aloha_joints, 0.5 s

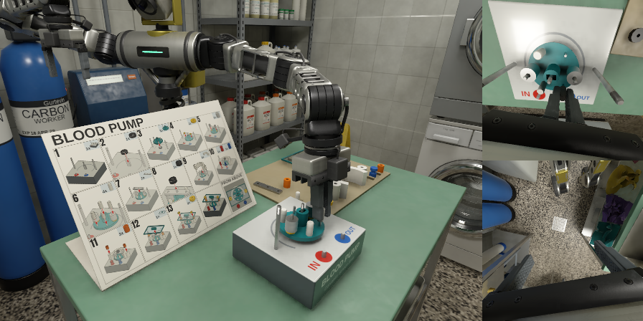R joints 122 52 -90 128 -59 98 -102, 295 -172 314, 0 0 -100, 0 100 0, 110. L joints 77 60 -75 45 78 -82 39, 504 587 118, 8 11 -99, -81 59 0, 11. Torso joints 476. Base. Camera 1026 580 440, -88 -26 -40, -29 96 1
[1.343, 1.039, -1.306, 0.784, 1.357, -1.427, 0.677, 0.10, 2.129, 0.913, -1.570, 2.233, -1.029, 1.702, -1.784, 1.00, 0.476, 0.000, 0.000, 0.000]

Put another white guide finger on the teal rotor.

[1.319, 1.033, -1.303, 0.775, 1.361, -1.404, 0.675, 0.00, 2.129, 0.913, -1.570, 2.233, -1.029, 1.702, -1.784, 1.00, 0.476, 0.000, 0.000, 0.000]
